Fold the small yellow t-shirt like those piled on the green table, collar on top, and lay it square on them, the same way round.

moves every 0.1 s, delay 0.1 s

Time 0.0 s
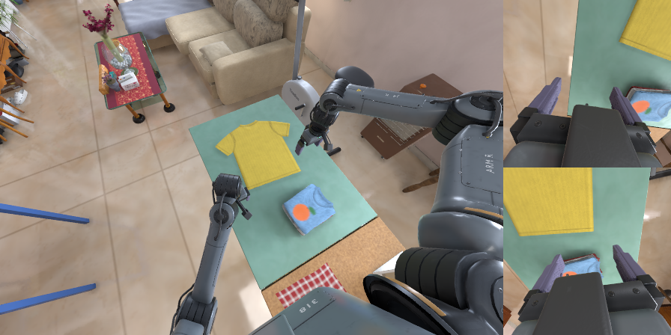C565 R565668351500600500589500546094e615569306 L484674288500600500589500546094e464649205

hold
R497500501 L498500499 B500500498
R493500502500499500500 L496500498500499500500 B500500494
R488500503500497500500 L493500497500497500500 B500500489
R486500504500497500500 L492500497500497500500 B500500486
R486500504500498500500 L492500497500498500500 B500500487
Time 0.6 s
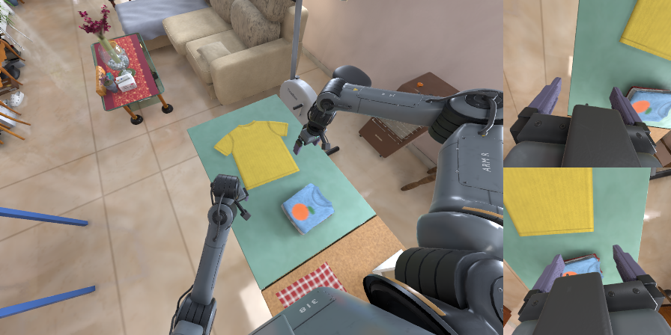C565 R562668351500600500588500548094e613569307 L483674287500600500588500548094e463650204

R489500503500498500500 L493500497500498500500e506501495 B500500490
R494500501 Le509501496 B500500494
hold
hold
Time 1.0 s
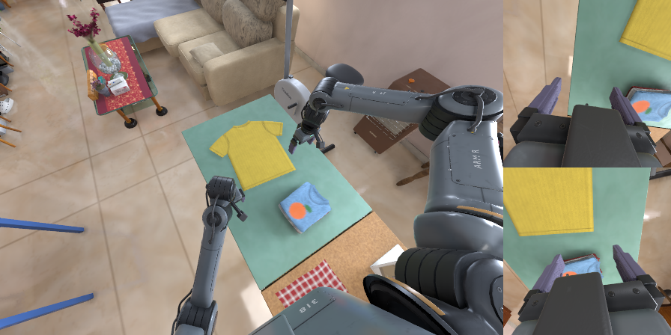C565 R558668353500600500586500550094e609569309 L480674286500600500586500550094e465650202

hold
hold
R500500500
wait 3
R498500500 B500500499
R497500501500499500500 B500500497
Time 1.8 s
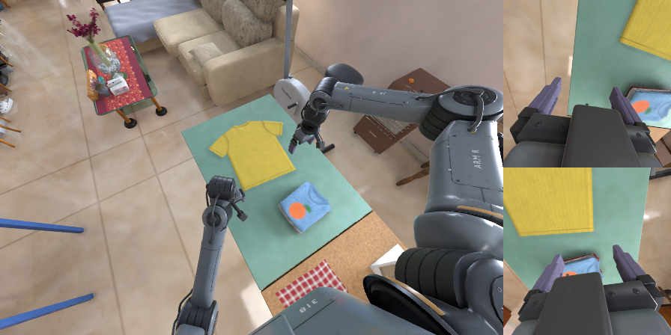C565 R558668353500600500586500550094e609569309 L480674286500600500586500550094e465650202

R495500501 B500500496
R493500502500499500500 B500500494
R492500502500499500500 B500500492
R491500502500498500500 B500500491
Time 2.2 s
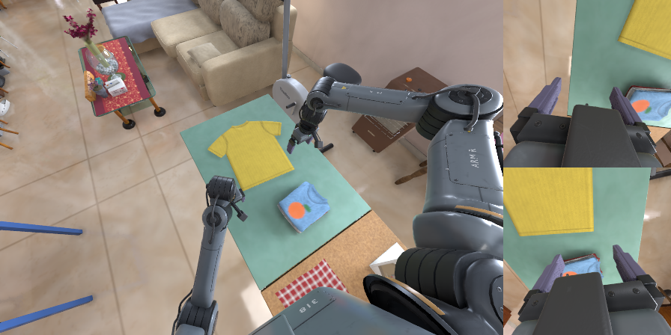C565 R555668353500600500586500552094e607569310 L480674286500600500586500550094e465650202

R488500503500497500500 B500500489
R486500503 B500500488
R485500503500498500500 B500500487
R484500503500497500500 B500500485
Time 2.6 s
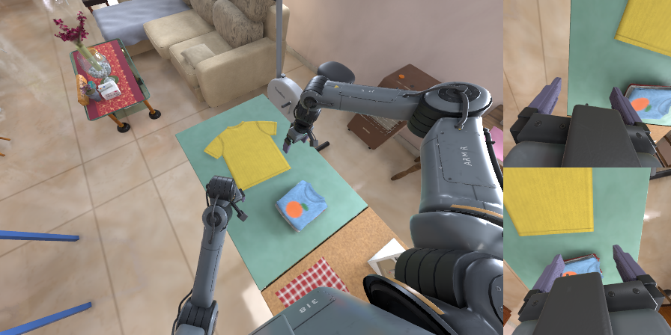C565 R550668354500600500584500554094e603570312 L480674286500600500586500550094e465650202

R483500503500496500500 B500500483
R481500503500496500500 B500500483
R479500502500496500500 B500500482
R478500502500497500500 B500500481
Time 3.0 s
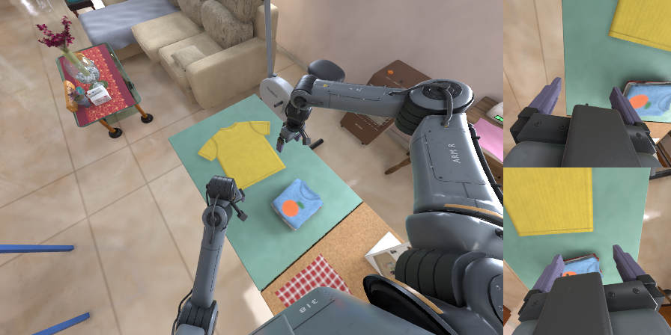C565 R542668356500600500581500559094e596570315 L480674286500600500586500550094e465650202

R478500502500496500500 B500500479
R477500503500496500500 B500500479
R476500502500496500500e477498505 B500500478
R475500501500495500500 B500500477
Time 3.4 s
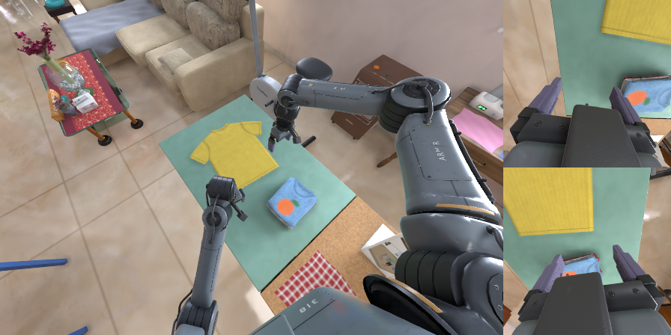C565 R532668357500600500577500563094e587571317 L480674286500600500586500550094e465650202

R475499501501495500500 B500500477
R474500501500496500500 B500500477
R473500500500496500500 B500500477
R474500500500495500500 B500500477
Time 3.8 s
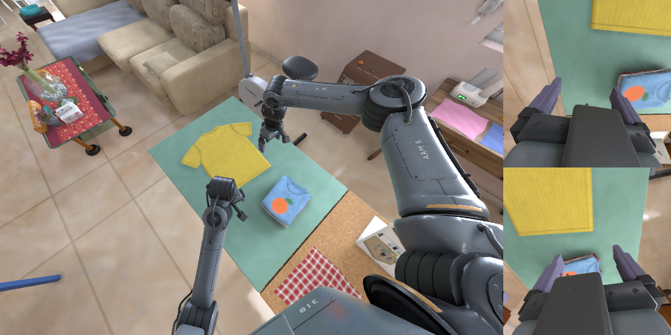C565 R521668357500600500573500569094e576571319 L480675286500600500586500550094e465650202

R474500499500495500500 B500500476
R474500498500495500500 B500500476
R475500498500495500500 B500500477
R475500498500496500500 B500500477
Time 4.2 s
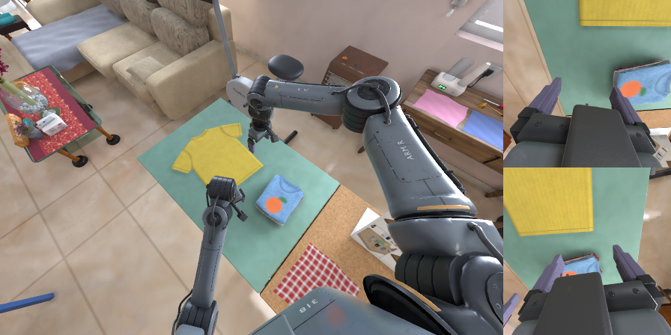C565 R509668357500600500567500574094e565572319 L480675286500600500586500550094e465650202

R475500498500496500500 B500500477
R476500497500496500500 B500500478
R477500497500496500500e479498496 B500500479
R477500496500496500500e479498496 Le500502501 B500500479
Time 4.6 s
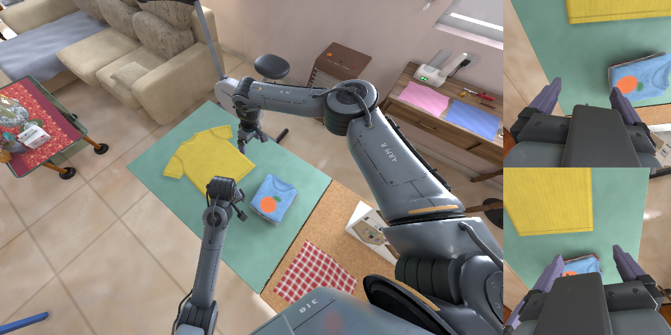C565 R498668356501600500562500578094e554573317 L480674286500600500586500550094e465650202

R479499496500496500500e479500494 B500500480
R479499497501496501500 B500500481
R481502496500496500500 B500500483
R482501496500497500500 B500500484
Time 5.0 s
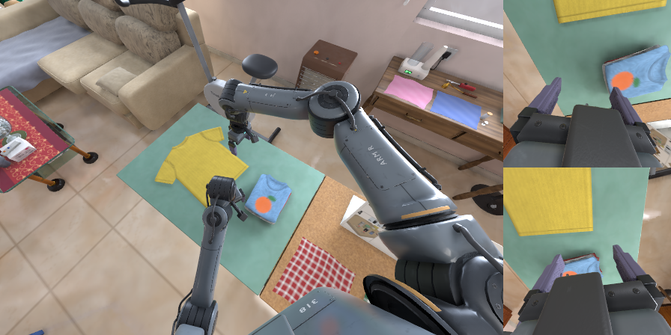C565 R488668354500600500557500582094e545572315 L480674286500600500586500550094e465650202

R483500496500497500500 B500500485
R485500496500497500500 B500500486
R487500497500498500500 B500500487
R489500497500498500500 B500500488
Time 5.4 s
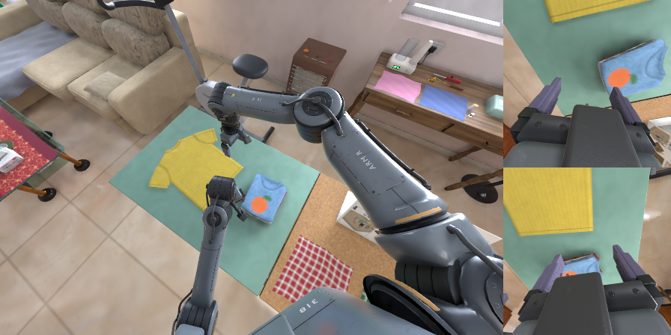C565 R481668352500600500553500585094e537573312 L480674286500600500586500550094e465650202

R490499497500498500500 B500500490
R491500498500498500500 B500500492
R492500498 B500500494
R495500499 B500500495
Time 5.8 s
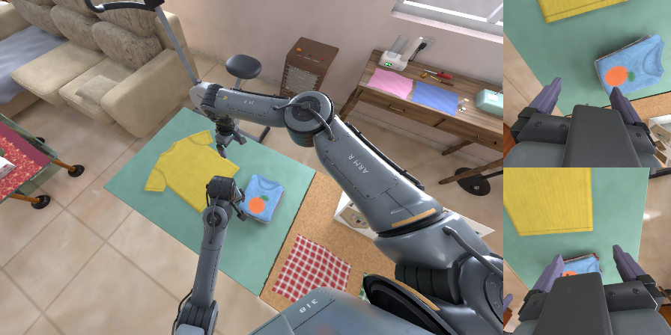C565 R476668351500600500550500586094e532574310 L480674286500600500586500550094e465650202

R497500499 B500500497
R499500499500499500500
hold
hold
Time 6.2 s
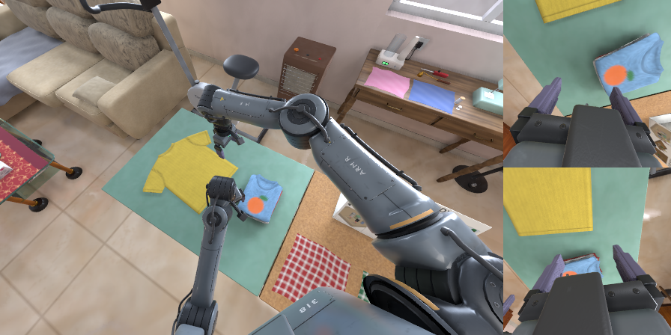C565 R474668350500600500550500587094e530574309 L480674286500600500586500550094e465650202

L499500500
R500498500 L491500502501499501500
R500495499500500500496 L482500503502499501496
R499494499 L477499504502499501500
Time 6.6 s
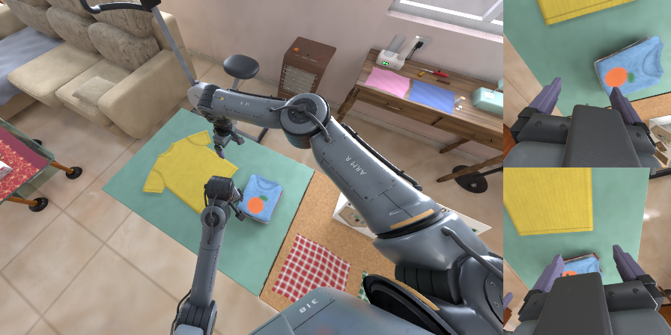C565 R474667350500600500549500587094e530574309 L477674287499600501586500551094e464650202

R499493500501501501493 L475499504503498502494
R499493499 L472499505503497503500
R499492498500501501494 L471498505503497503500
R499492497 L468497506503498502497
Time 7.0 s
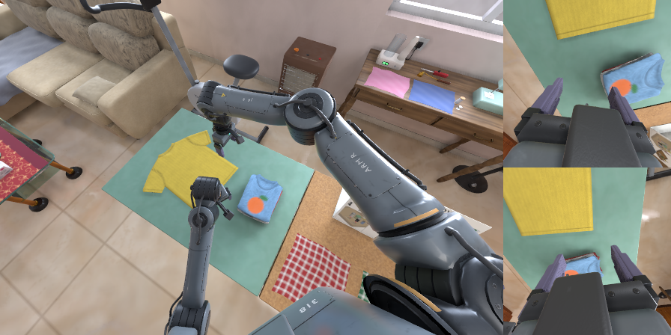C565 R474664350499600501550500587084e533572310 L466674289496600505584500554088e460651201

R498491497500500500496 L467497506504498502494
R497490496501500500500 L465496507504497503500
R497490496501501501497 L463496508504497503497
R498490495 L462495509504497503500
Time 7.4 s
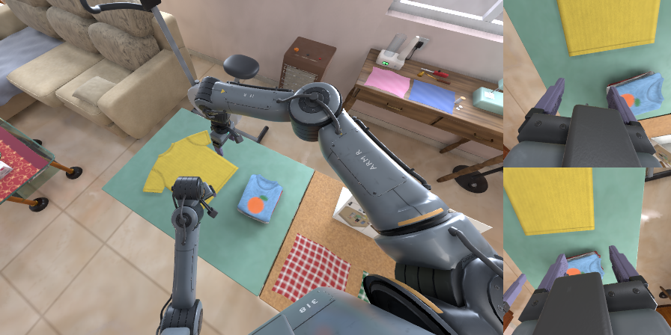C565 R473660348498600502551500586077e534570311 L450672292492599511582500557079e455651201

R498489494500501501496 L461494510505497504497
R496489494e503490501 L460494510505497504500
R495489493500501501495e502484500 L461493511504497503495
R494488491501501501500e502487500 L460492513503496502500
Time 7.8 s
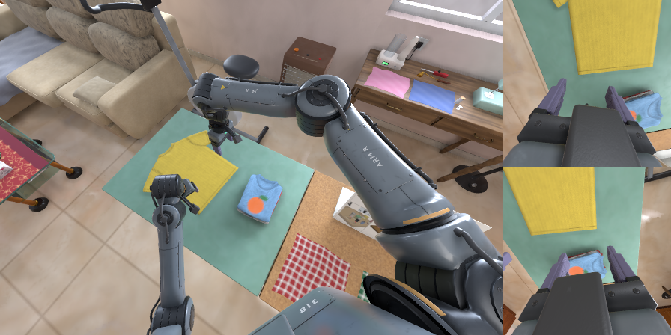C565 R472655346497600502552500585068e537566312 L433669296487598517579500561071e449649202

R493487489501501501496 L460491513502495501495
R490487486 L460489514501495501500
R488488483500501501496e498490498 L460488514500496501496
R486487480501501501500e496489497 L460485513500496500500
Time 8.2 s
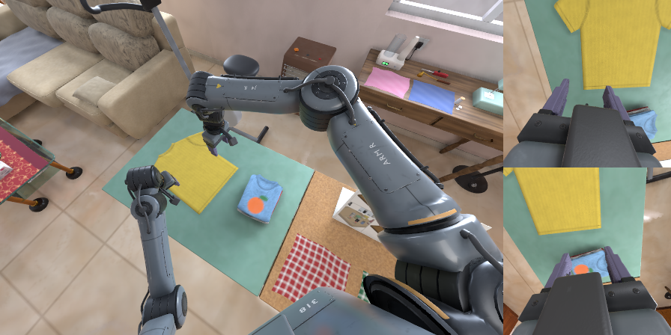C565 R468650340495600503553500585060e537562312 L415665302484597518575500566062e444646209

R485488478501501501496e494489496 L461483513500496500495
R483488476500501501500e493489495 L462482514500495501500
R482488475500501501496e489488493 L462481514500495501496
R481488474500501501500e488489492 L463480513501496500500
